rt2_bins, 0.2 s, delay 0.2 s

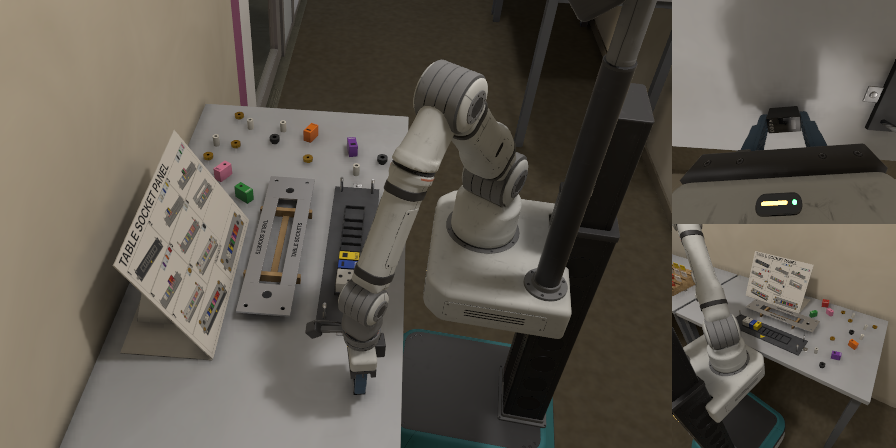R 272 413 31, 0 0 -100, 28 -96 0, 45. Base. Camera 179 1176 1145, 14 -72 -68, -98 -20 1

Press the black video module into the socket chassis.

0 128 128 131 127 128 129 177 128 128 128
